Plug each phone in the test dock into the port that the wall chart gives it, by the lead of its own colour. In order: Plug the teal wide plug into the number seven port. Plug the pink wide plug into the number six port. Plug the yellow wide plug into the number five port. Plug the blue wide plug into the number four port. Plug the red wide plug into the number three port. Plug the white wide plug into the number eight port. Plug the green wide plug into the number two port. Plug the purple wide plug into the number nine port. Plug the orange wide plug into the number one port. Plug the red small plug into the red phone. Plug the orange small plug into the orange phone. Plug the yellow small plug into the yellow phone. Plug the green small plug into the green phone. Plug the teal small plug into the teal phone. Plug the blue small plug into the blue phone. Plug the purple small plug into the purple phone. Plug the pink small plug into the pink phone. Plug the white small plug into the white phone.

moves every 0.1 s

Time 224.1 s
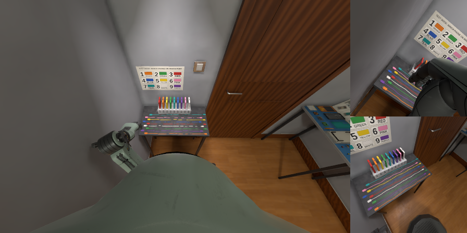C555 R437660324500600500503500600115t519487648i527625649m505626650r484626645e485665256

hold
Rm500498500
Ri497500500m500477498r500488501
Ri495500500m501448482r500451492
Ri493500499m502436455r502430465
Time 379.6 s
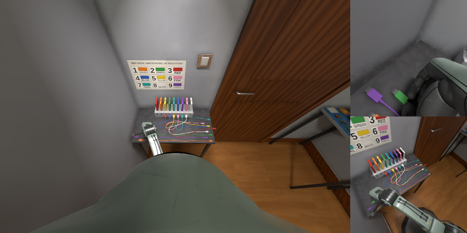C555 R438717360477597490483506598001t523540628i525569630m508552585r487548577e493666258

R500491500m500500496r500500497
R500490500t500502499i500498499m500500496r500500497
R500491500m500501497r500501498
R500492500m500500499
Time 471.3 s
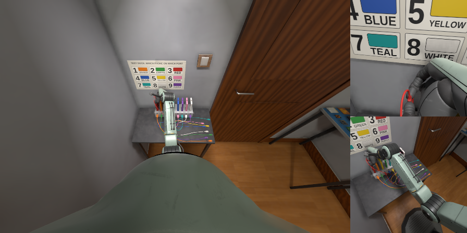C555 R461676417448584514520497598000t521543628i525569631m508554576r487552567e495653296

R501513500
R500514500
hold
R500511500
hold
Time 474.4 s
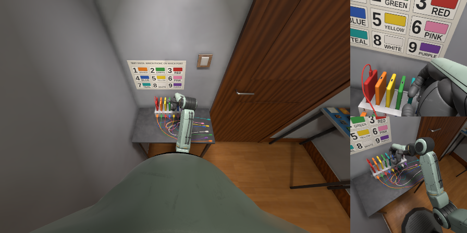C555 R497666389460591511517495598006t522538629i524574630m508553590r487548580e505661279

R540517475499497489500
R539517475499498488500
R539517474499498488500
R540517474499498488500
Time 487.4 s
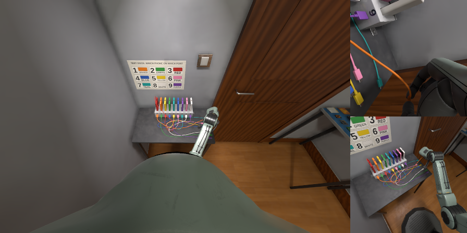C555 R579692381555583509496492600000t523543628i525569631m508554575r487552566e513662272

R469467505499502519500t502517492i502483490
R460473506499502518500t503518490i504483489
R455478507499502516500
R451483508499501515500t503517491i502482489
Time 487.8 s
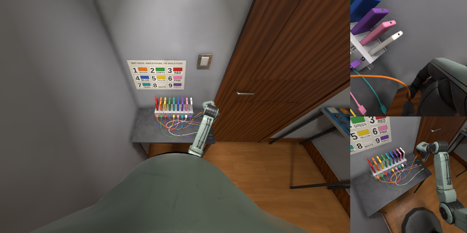C555 R561681384532594508500492600000t522543629i524569631m508554576r487552567e514660277

R450485509499501514500
R450486509499501514500
R451487509499501514500
R450486509499501514500
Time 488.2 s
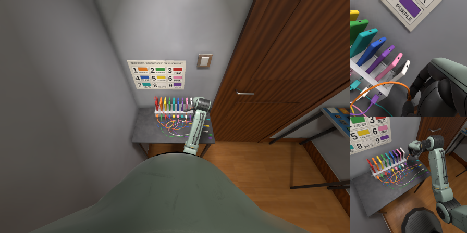C555 R539675387512599507503493600000t523543629i524569631m508554576r487552567e511659281

R450486508499501514500
R451487508499501514500
R451487508499501514500
R451487508499501513500
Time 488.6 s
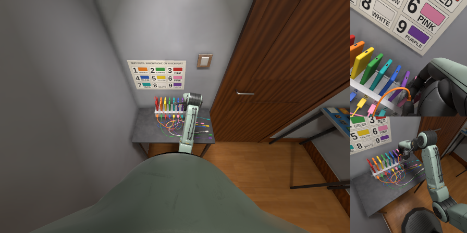C555 R516669391492600506506495600000t523543628i524569631m508554576r487552567e508658286

R450487508500501513500
R451487508500501513500
R451488509499501514500
R452489512499501514500
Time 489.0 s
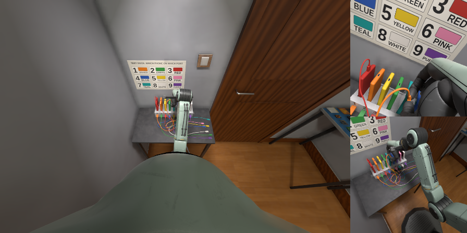C555 R493663395473596505509497600000t523544628i524568631m508554576r487552567e503656290

R455493515500501513500
R462499520500501511500
R469505525500501509500
R476510529501501508500
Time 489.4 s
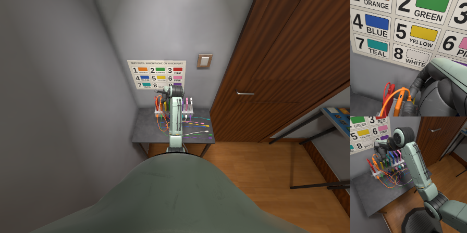C555 R475662404457590505511500599000t523543628i524568631m508554576r487552567e499653295

R482514529501500507500
R487517524501500505500
R490518517501501503500
R494521508
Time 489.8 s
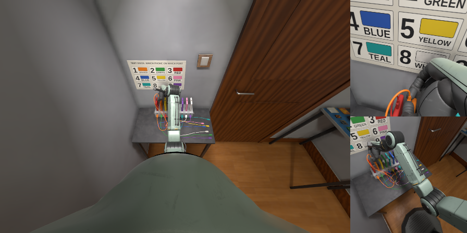C555 R467669414450587504510501599000t523543628i524569631m508554576r487552567e498650300

R497518503
R499510500
Rt502514493i503486491m500500499
R501501500t501510495i502489493r500500499
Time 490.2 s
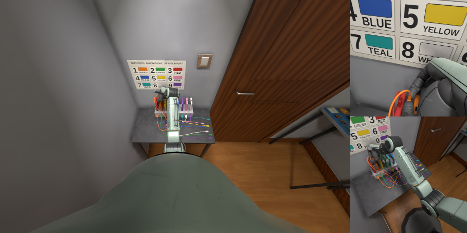C555 R466674415450587505511500599000t523543628i524569631m508554576r487552567e498651299

Rt501507497i502492495
hold
hold
R505499500501501500500
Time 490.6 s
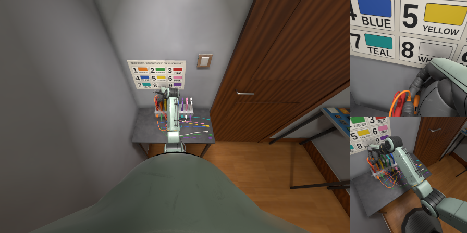C555 R467674415450587506511500599000t522543628i525569631m508554575r487552567e498651299

R509499501502501500500
R510500501502501500500
R508501501502500500500
R504503501
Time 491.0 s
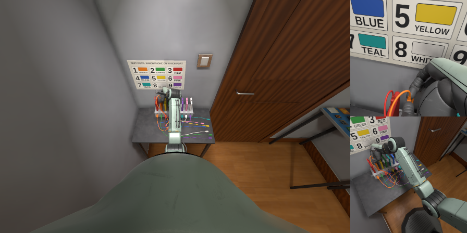C555 R470674416451586509512497599000t522543629i525569631m508554575r487552567e499652298

R501504501
R500505500
R499506500
R499507500t501508496i501491495m500500501r500500501
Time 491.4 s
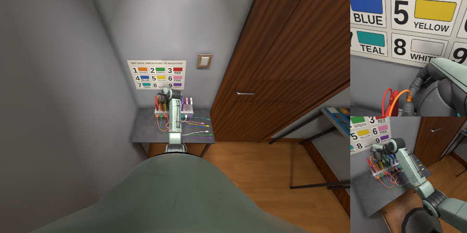C555 R471675416450586509512496599000t523543628i525569630m508554575r487552567e499652298

R499508500t501510495i501489494
R499508500t501513494i502488493
Rt502515494i503486493
Rt502516493i503485492
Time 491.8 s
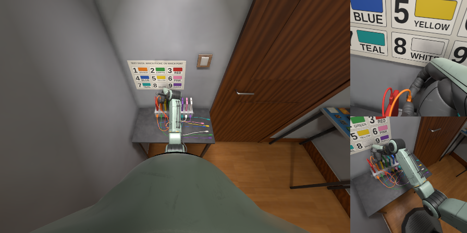C555 R471676417450586509512496599000t523542628i525569630m508554576r487552567e499652298

Rt502518491i503483490
hold
hold
R498509500
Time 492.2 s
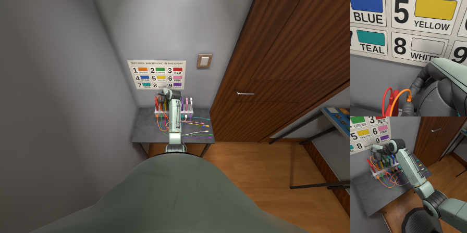C555 R471676417450586509512496599000t523542628i524569630m508554576r487552567e499652298

R497511500
R498513499
R499513500
hold
